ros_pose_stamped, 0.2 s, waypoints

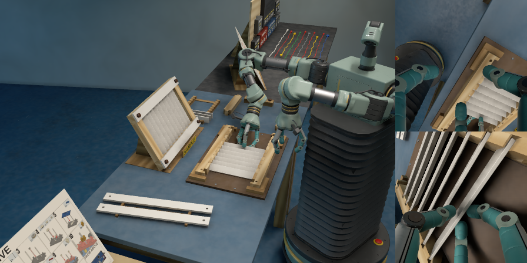R 491 -252 857, 64 37 -68, -59 -33 -74, 18, tips 0 -17 147, 15 9 147, -14 8 146. L 586 42 1031, 0 0 -100, 100 -4 0, 68, tips 0 42 147, 37 -21 146, -36 -21 146. Base. Camera 1714 896 1886, -55 -67 -50, -77 64 0
right_pose: {position: {x: 0.4911, y: -0.2522, z: 0.8575}, orientation: {x: -0.791, y: 0.461, z: -0.201, w: 0.349}}
right_gripper: {position: 0.0178}
right_thumb: {thumb_x: 0.0000, thumb_y: -0.0169, thumb_z: 0.1467}
right_index: {index_x: 0.0149, index_y: 0.0092, index_z: 0.1468}
right_middle: {middle_x: -0.0141, middle_y: 0.0084, middle_z: 0.1464}
left_pose: {position: {x: 0.5861, y: 0.0419, z: 1.0307}, orientation: {x: 0.720, y: 0.694, z: 0.000, w: 0.002}}
left_gripper: {position: 0.0683}
left_thumb: {thumb_x: 0.0000, thumb_y: 0.0420, thumb_z: 0.1467}
left_index: {index_x: 0.0368, index_y: -0.0213, index_z: 0.1463}
left_middle: {middle_x: -0.0362, middle_y: -0.0210, middle_z: 0.1461}
base: {forward: 0.0000, left: 0.0000, turn_left: 0.000}

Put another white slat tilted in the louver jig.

right_pose: {position: {x: 0.4752, y: -0.2619, z: 0.8839}, orientation: {x: -0.791, y: 0.461, z: -0.201, w: 0.349}}
right_thumb: {thumb_x: 0.0000, thumb_y: -0.0168, thumb_z: 0.1466}
right_index: {index_x: 0.0141, index_y: 0.0088, index_z: 0.1463}
right_middle: {middle_x: -0.0146, middle_y: 0.0085, middle_z: 0.1466}
left_pose: {position: {x: 0.5859, y: 0.0419, z: 1.0309}, orientation: {x: 0.720, y: 0.694, z: 0.000, w: 0.002}}
left_thumb: {thumb_x: 0.0000, thumb_y: 0.0415, thumb_z: 0.1466}
left_index: {index_x: 0.0372, index_y: -0.0212, index_z: 0.1464}
left_middle: {middle_x: -0.0360, middle_y: -0.0210, middle_z: 0.1462}
base: {forward: 0.0000, left: 0.0000, turn_left: 0.001}
